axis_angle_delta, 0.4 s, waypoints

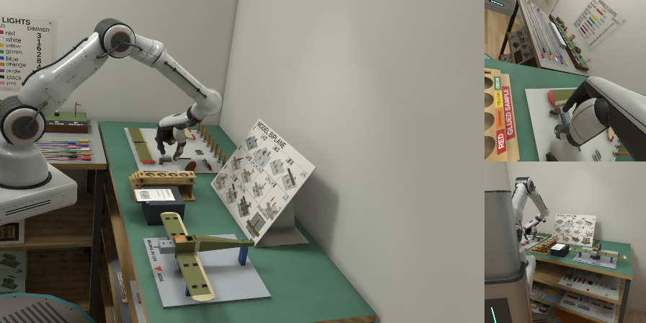R 637 -14 60, 12 10 -99, -21 97 7, 21, tips 21 37 177, 21 96 178, 9 62 105, -14 57 94, -30 55 85. Base. Camera -599 -1291 793, 74 56 -38, 64 -75 16

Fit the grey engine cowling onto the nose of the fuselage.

position: 0.0 0.0 0.0; gripper: 1.2; thumb: 0.0 0.6 -0.1; index: 0.1 -0.8 -0.1; middle: -0.1 0.0 0.0; ring: 0.0 -0.1 -0.1; little: 0.0 0.0 -0.1
base: 0.0 0.0 0.0
